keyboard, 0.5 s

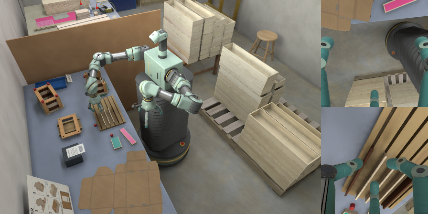R -494 1362 1306, 0 100 1, 91 0 42, 48, tips 0 -32 147, 28 16 146, -28 16 146. L -71 1125 1019, 0 100 0, -76 0 65, 142, tips 0 82 147, 71 -41 147, -71 -41 147. Base. Camera 1444, 0 72 70, 100 0 0

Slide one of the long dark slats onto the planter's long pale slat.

R> d5 f15 s42
